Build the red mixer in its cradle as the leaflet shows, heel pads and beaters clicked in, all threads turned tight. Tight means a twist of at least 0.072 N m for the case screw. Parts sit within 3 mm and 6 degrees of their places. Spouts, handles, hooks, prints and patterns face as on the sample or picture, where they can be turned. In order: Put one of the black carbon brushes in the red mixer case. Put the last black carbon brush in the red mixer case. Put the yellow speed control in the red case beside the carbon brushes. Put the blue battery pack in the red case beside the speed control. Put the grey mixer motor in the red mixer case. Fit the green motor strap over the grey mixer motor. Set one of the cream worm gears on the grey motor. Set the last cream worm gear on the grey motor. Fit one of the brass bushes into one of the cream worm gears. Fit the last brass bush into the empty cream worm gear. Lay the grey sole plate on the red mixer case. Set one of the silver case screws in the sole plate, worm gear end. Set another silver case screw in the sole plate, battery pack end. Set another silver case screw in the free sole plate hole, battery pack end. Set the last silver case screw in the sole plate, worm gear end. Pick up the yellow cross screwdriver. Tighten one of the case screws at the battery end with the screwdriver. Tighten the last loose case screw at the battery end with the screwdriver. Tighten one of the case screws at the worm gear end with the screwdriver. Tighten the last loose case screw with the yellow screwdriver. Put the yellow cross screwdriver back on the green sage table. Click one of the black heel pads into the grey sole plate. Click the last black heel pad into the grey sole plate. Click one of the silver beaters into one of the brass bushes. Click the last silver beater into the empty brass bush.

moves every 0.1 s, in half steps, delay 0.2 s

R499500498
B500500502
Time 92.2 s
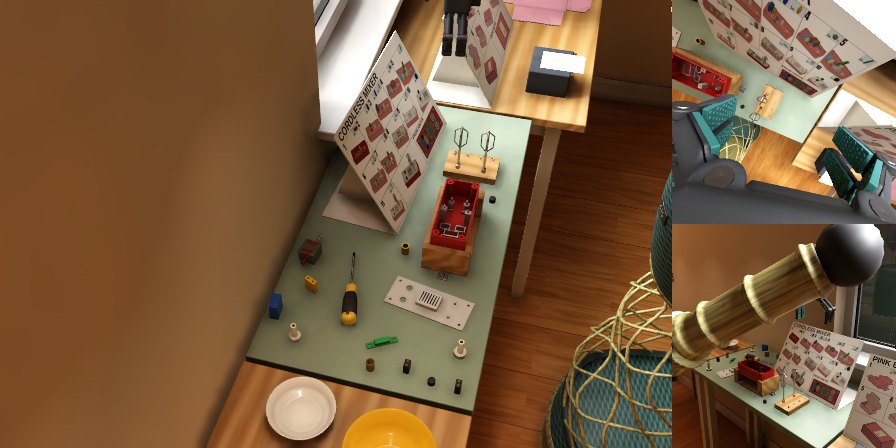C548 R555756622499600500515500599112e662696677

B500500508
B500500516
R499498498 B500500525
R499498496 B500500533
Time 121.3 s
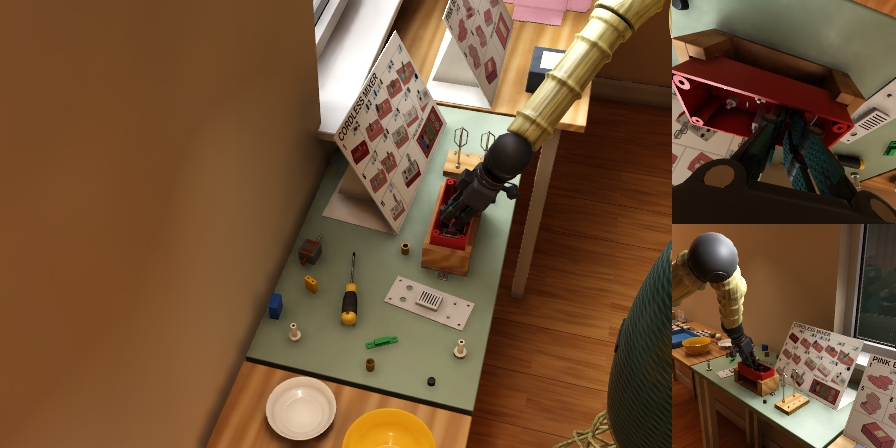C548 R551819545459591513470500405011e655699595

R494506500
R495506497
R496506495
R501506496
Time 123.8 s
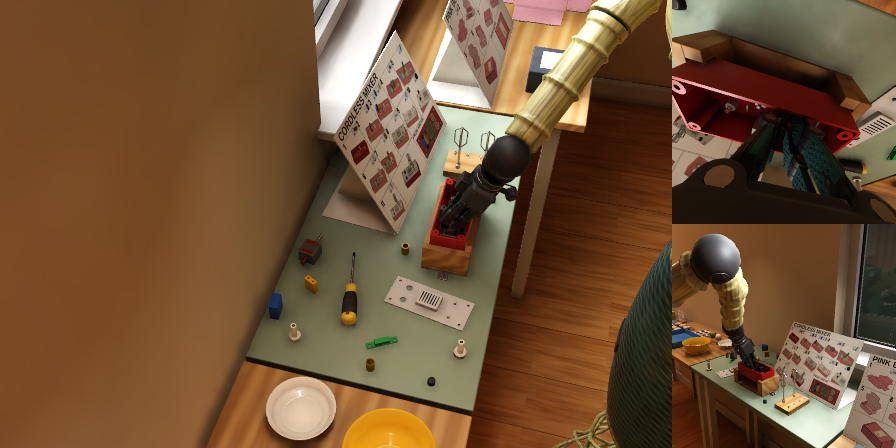C548 R551821545460591513470501405011e653700595

R499500498500502500510
R499500498500502500505
R498498501
R498482501
R500462500
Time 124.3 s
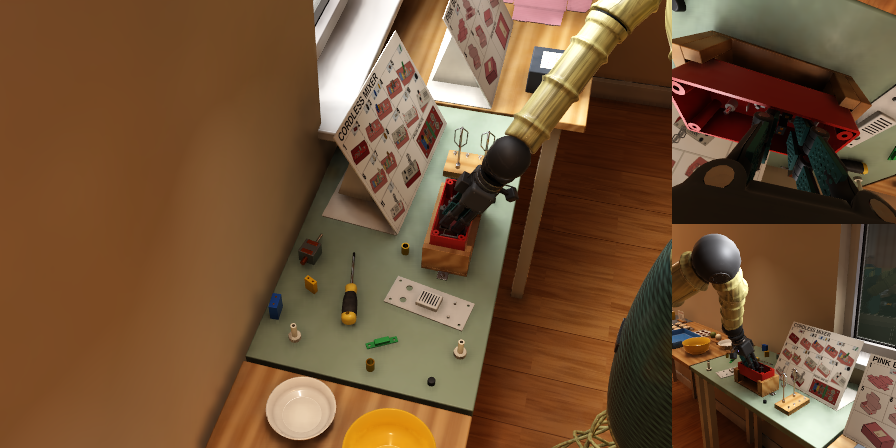C548 R551822545460591513469501405017e653700595

R499450496e526476489
R492446494
R462456487499504496500
R427470478497510492509
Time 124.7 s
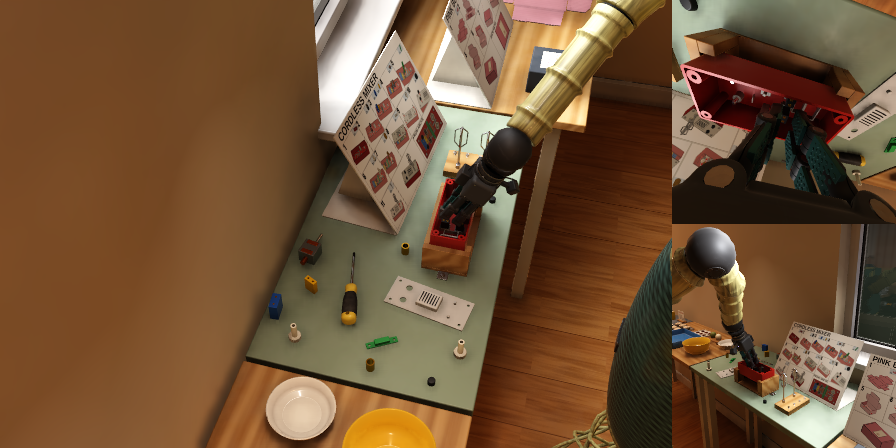C548 R551815545460591513469501405016e657696593

R405482468496514489500e377454454
R400490464496514487500e373468453
R402496465494516487500e375480453
R400500466494516489500e381492453
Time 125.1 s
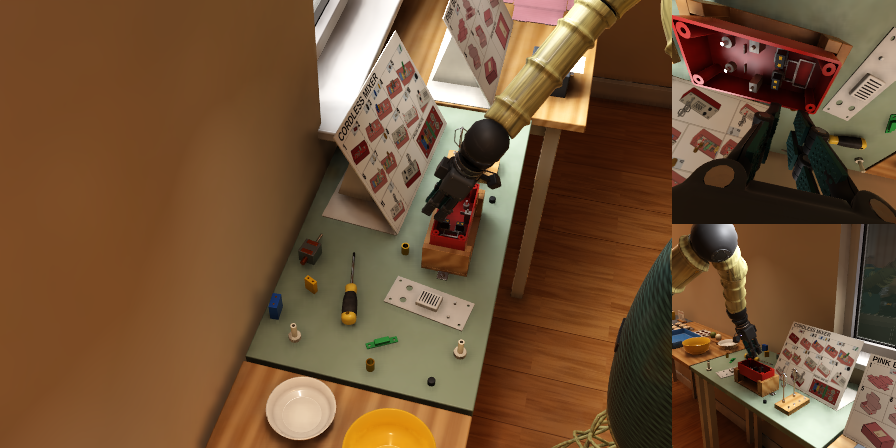C548 R537808541466593514463501407025e641686586

R398504464492516490500e387506457
R397506462492518490500e392516460
R400508466492518490500
R400512466492516490500
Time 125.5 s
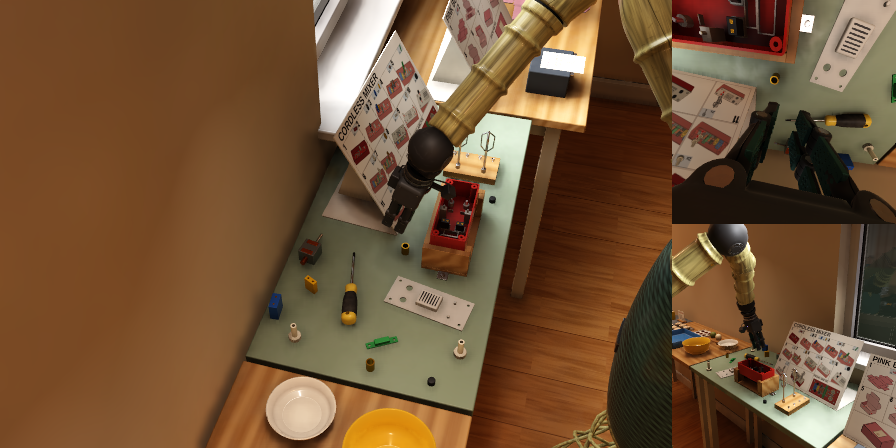C548 R516808533477596513452501412025e615684575

R400518466492516490500
R400522466492516490500e408548463
R403528467491516490500
R408536469491518490500
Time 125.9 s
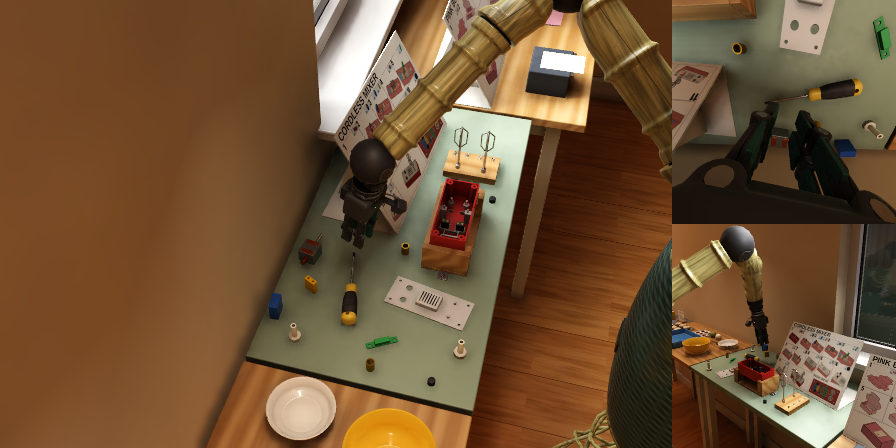C548 R495810526488599510441501419025e593690566

R420546474491516492500
R436552477492514494500
R460550488494512496500
R482540496495508497500
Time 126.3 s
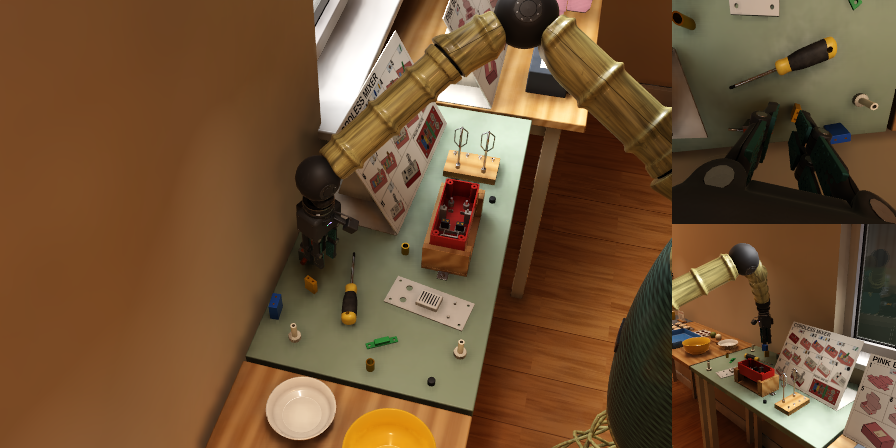C548 R473819518498600503431501428025e571707556

R494522500
R501508502
hold
hold
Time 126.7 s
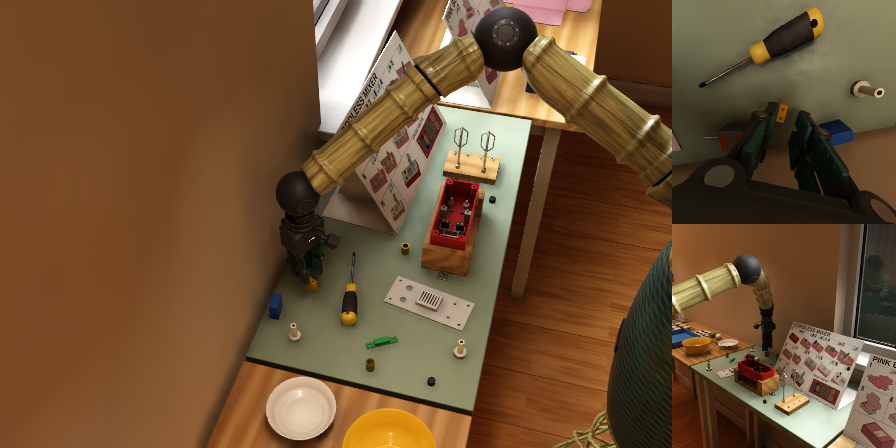C548 R469827517500600500428500431025e567711555

hold
hold
R506510498502498499500
R509522497502494499500e497514505
R508530497500492500500
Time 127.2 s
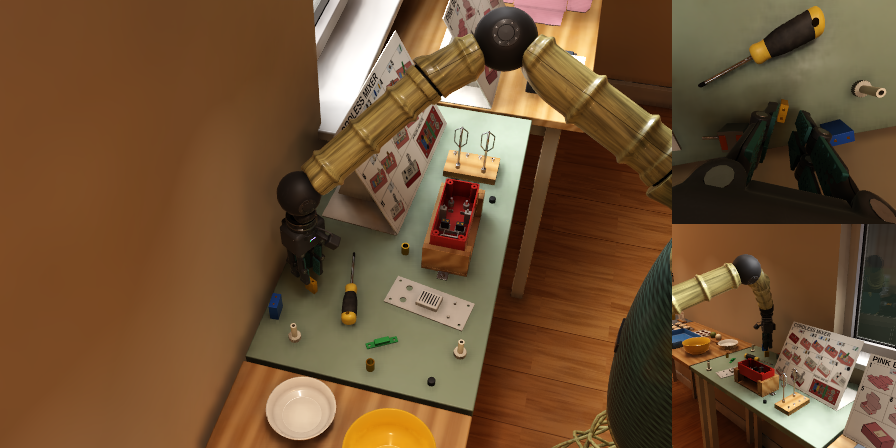C548 R469827517500600500428500431025e567711555

R503528501
R500522500500498500500
R501514497
R501508497
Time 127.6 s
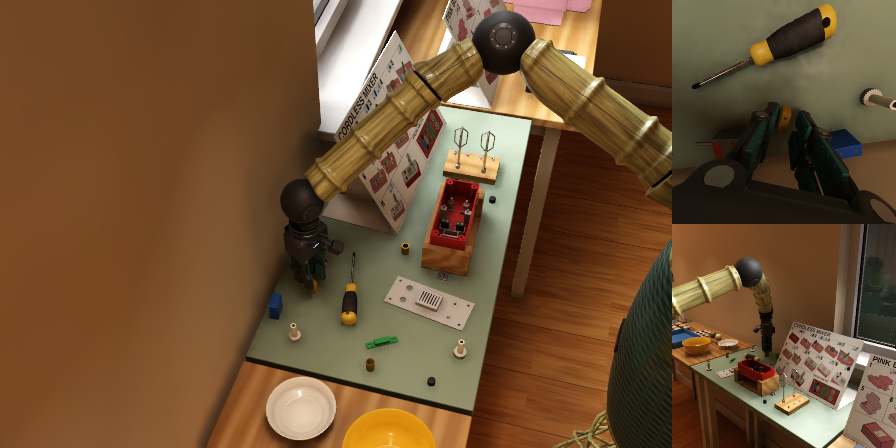C548 R470832517500600500430500428025e567714556

hold
hold
R500498500500500500483
R500498500
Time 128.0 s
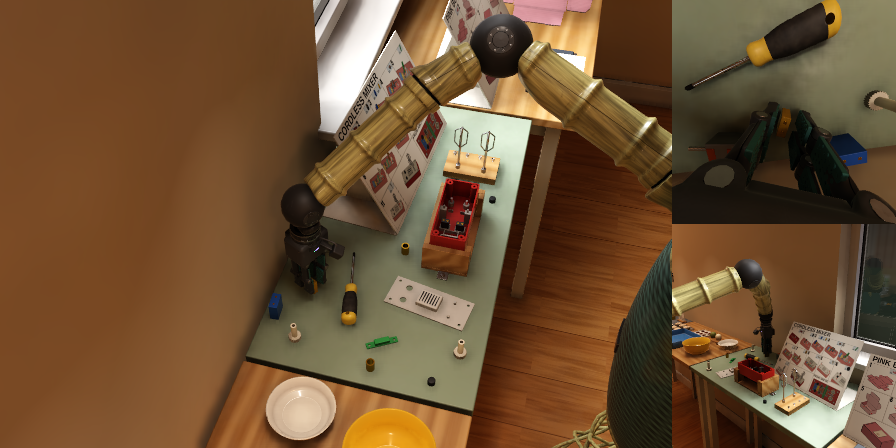C548 R471834516500600500431500428025e566715556

hold
hold
R500496500
R500478500500500500496
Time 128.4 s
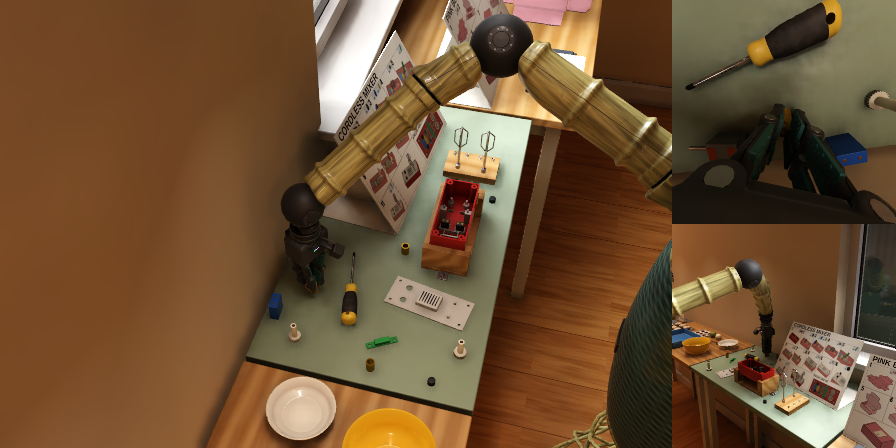C548 R471834516500600500431500428012e566715556

R504456501500498500500
R518434504500494500500
R534422508500490500500e544456524
R554420516499486498500
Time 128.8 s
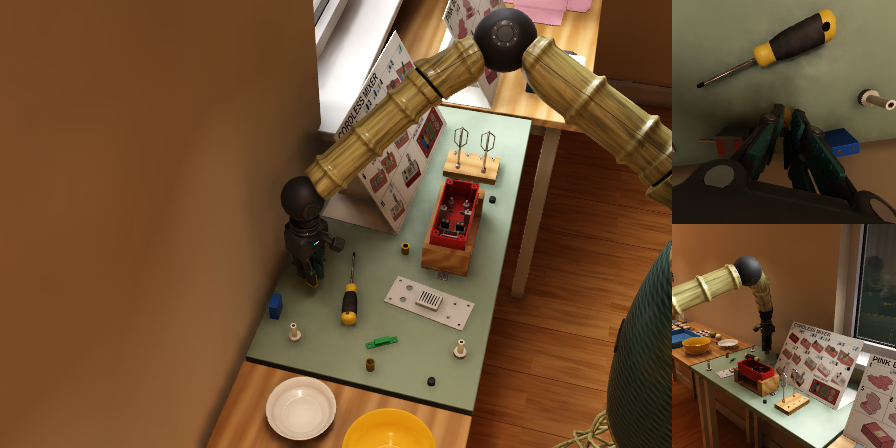C548 R471828517500600501432500427011e567713556

R571428523499484498500
R585440527499484498500
R594452528499484498500
R599462531499484498500e592472554
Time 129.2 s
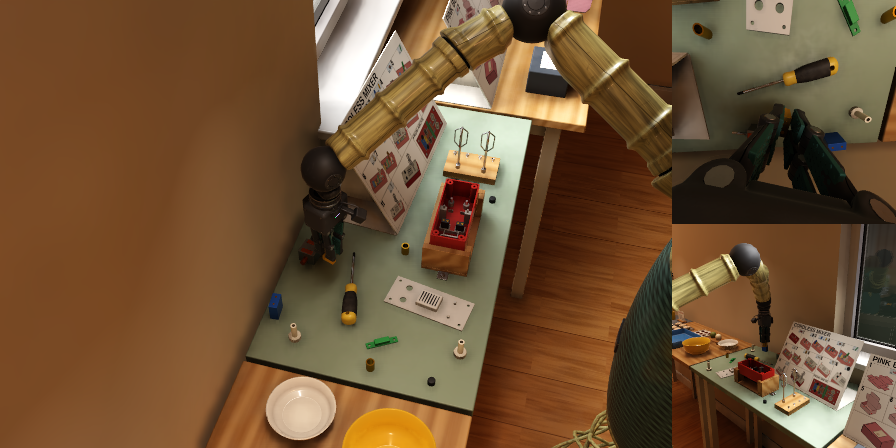C548 R486810522499600501441500419011e584699565

R601468532499486498500e594480555
R603476531499486496500
R605480531499484496500
R605486531499484498500
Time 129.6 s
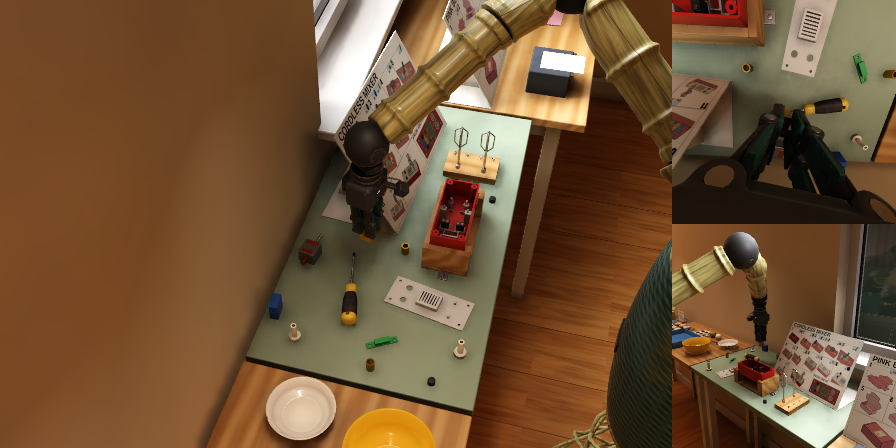C548 R505804528499600500449500414011e600694574

R606490533499484498500e602502547
R607498532499484498500e604512546
R606504533499484498500e605518543
R603512531501486497500e599524539
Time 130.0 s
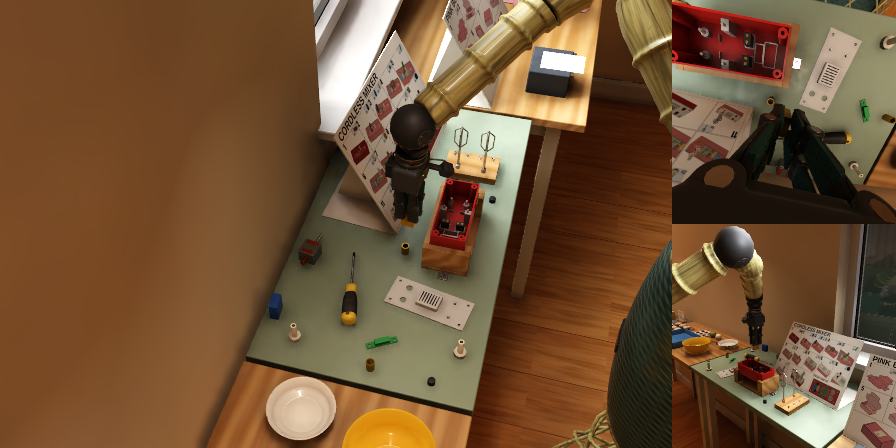C548 R527801534499600500460500409011e621693584

R595524528501488497500
R561548518501492497500
R523568507
R503566501
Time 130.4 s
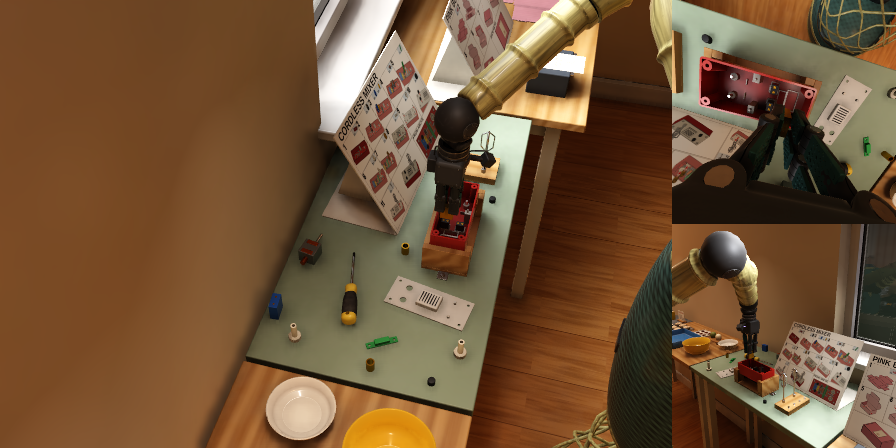C548 R549806541499600500469500405011e644699593

R501548497e482520508
R504522499
R502506499
hold
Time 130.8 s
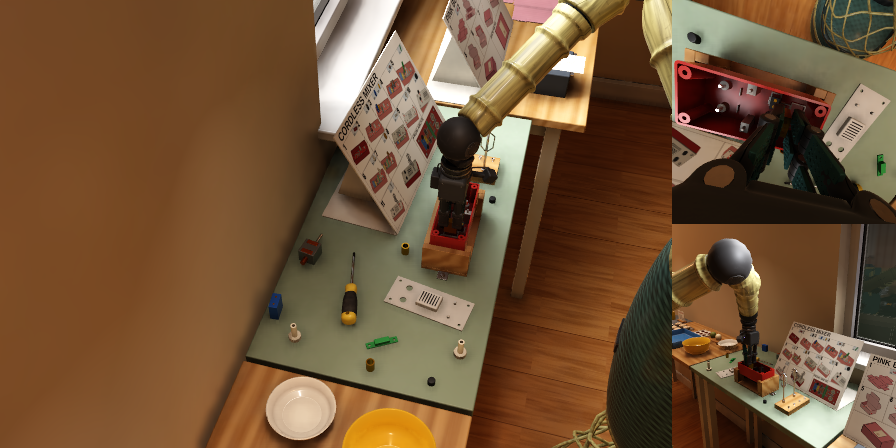C548 R549817541500600500469501405011e640702594

hold
hold
R500500500
R500504500
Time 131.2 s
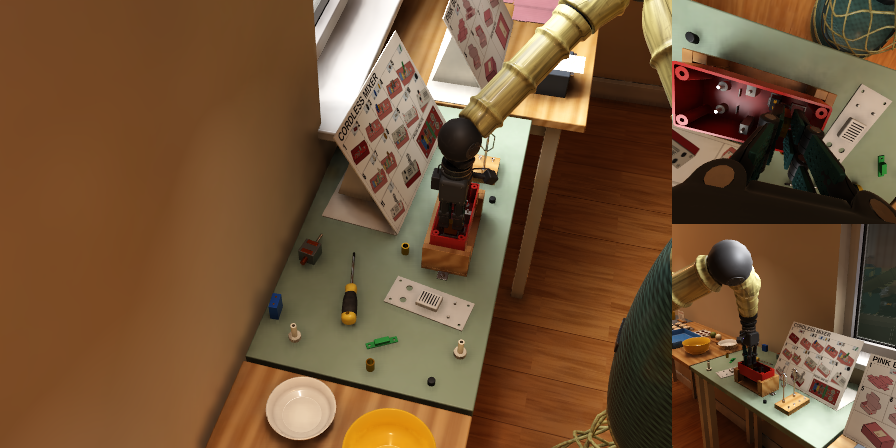C548 R549817541500600500469500405011e640703595

R503508501498498501500
R502510499
R502510499
R499508498
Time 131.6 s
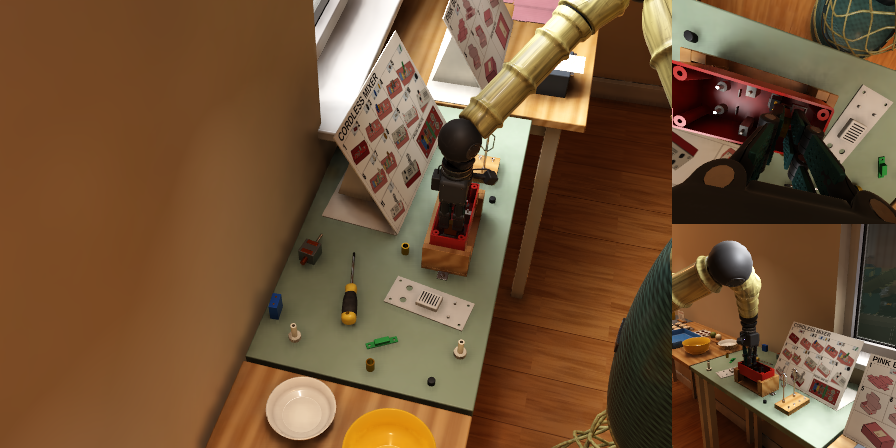C548 R549818542500600500470499405011e640704595

R499508498
R500510500
R500512500
R499512498
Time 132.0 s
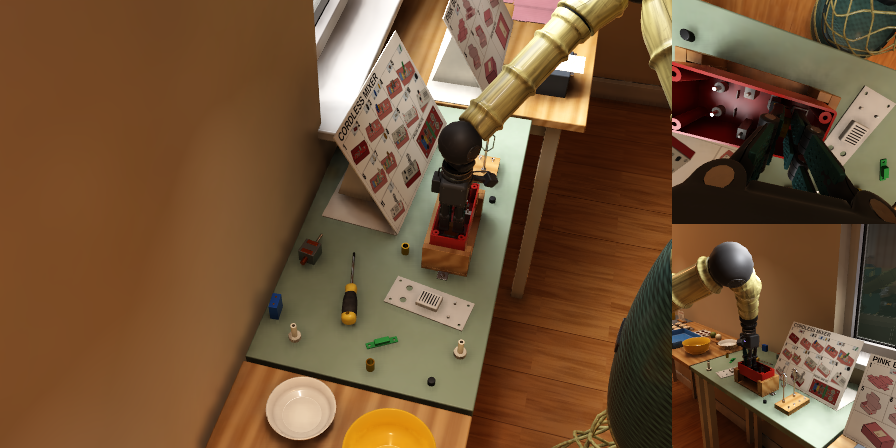C548 R549820542500600500470500405011e639704595

R499512498
hold
hold
R500506500
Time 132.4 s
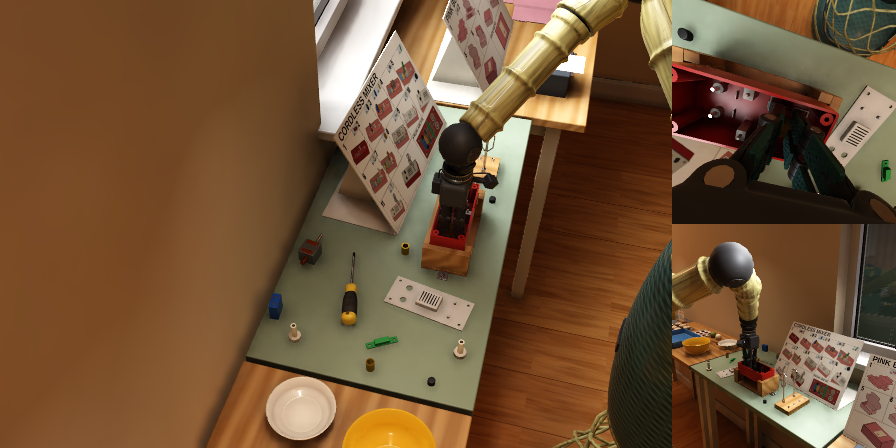C548 R549821542499600500470500405011e639704595

R500502500500500500510
R500500500500500500504
hold
hold
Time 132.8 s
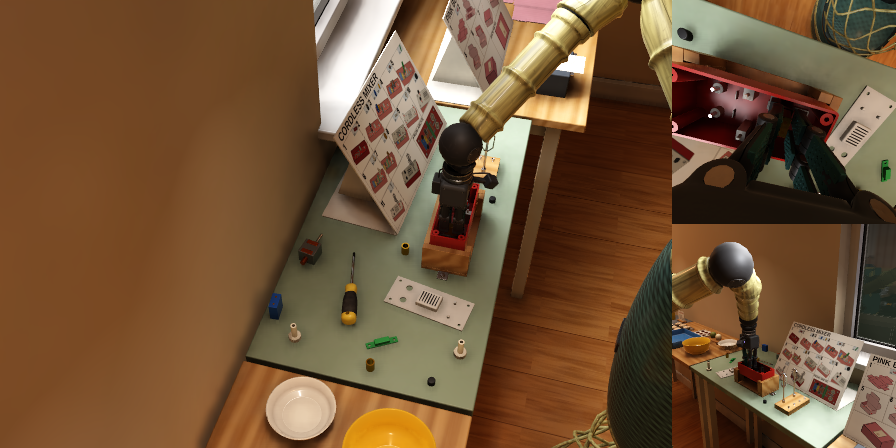C548 R549821542499600500470500405020e639704595

R500496500
R500480500
R497464497
R484456490500506500500e499484492
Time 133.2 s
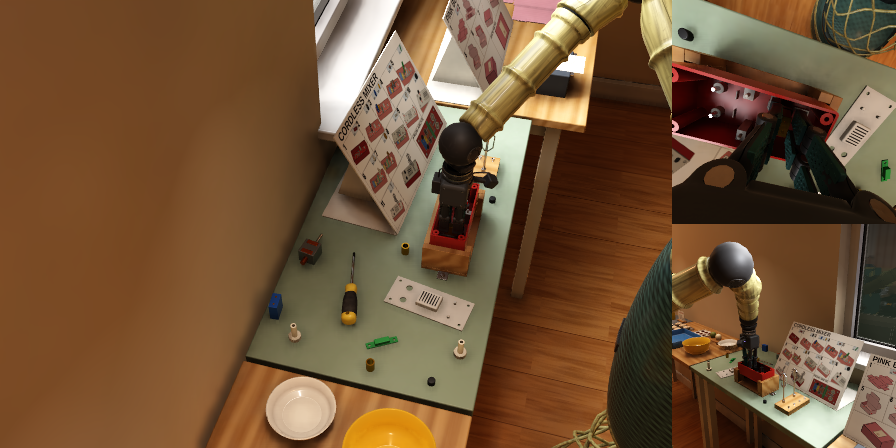C548 R549820542499600500470500405016e639704595

R467458483500514500500e480480485
R446470478499534498500e449472475
R432482474501554497540e427466465
R427490469501564497540
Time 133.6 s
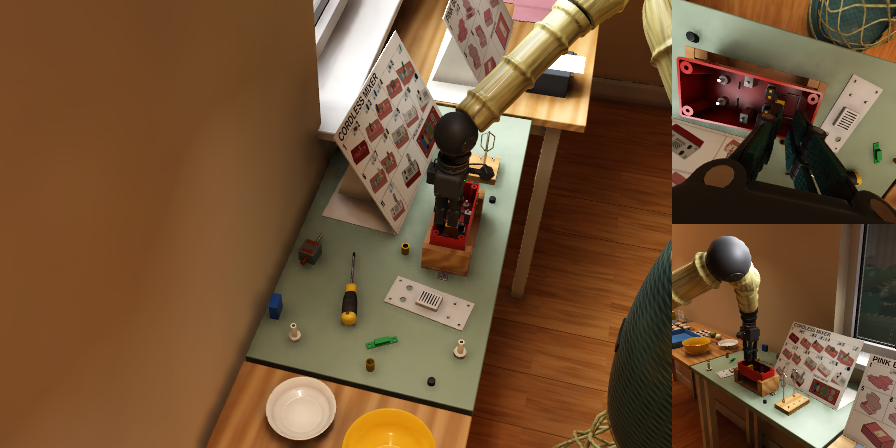C548 R545811540499600500463499407016e639700593

R428494467500566500540
R429496469498566501532
R429498471498566501500e429482458
R427498469500566500500e429484456
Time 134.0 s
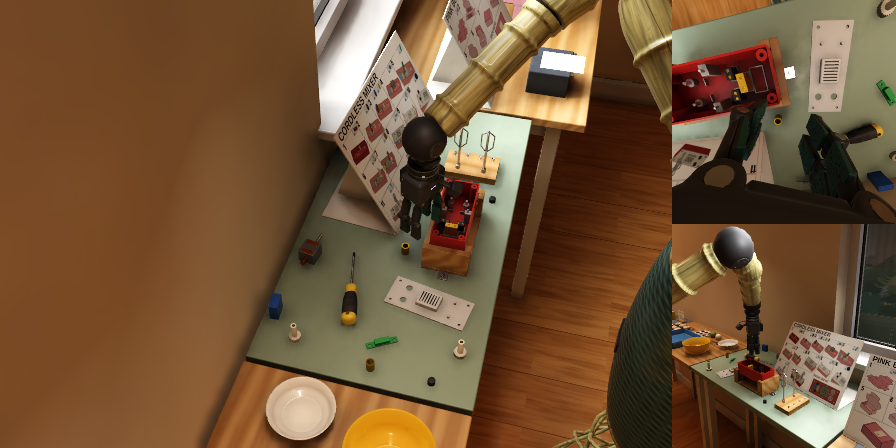C548 R527809532501600499420500439061e618692582

R426498467500566500500e429484452
R426500467499566503500e433484449
R427502469499564503500e434486448
R427502471499564503500e436488445
